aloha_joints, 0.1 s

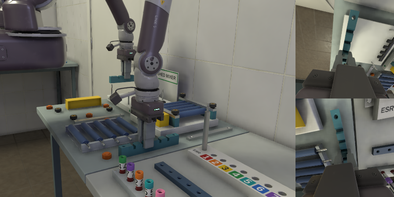R joints 16 42 41 105 -1 -9 -16, 316 -263 29, 0 0 -100, 2 -100 0, 17. L joints 8 48 21 79 1 32 -8, 509 250 118, 0 -1 -100, 1 -100 1, 17. Torso joints 849. Base. Camera -50 -867 339, 50 83 -25, 86 -51 3
[0.141, 0.834, 0.374, 1.375, 0.015, 0.562, -0.143, 0.19, 0.287, 0.734, 0.713, 1.839, -0.025, -0.151, -0.280, 0.19, 0.849, 0.000, 0.000, 0.000]

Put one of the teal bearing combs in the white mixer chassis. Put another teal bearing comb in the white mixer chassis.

[0.138, 0.824, 0.383, 1.388, -0.001, 0.540, -0.127, 0.00, 0.288, 0.734, 0.714, 1.840, -0.028, -0.152, -0.278, 0.00, 0.849, 0.000, 0.000, 0.000]
